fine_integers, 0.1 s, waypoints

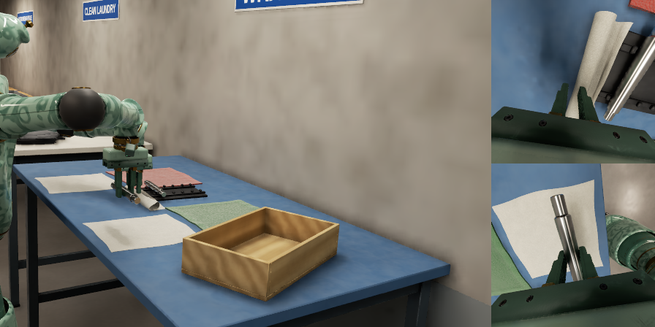R 397 -300 119, 0 0 -100, -100 -1 0, 23. L 543 5 38, 2 -1 -100, 100 -1 2, 19. Base. Camera -99 -1630 496, 54 82 -20, 84 -54 6
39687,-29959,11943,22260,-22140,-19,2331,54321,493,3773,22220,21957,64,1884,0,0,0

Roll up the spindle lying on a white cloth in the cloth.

39739,-29867,12095,22260,-22138,-11,1329,52680,569,3516,22207,22145,-101,1873,-25,-30,2
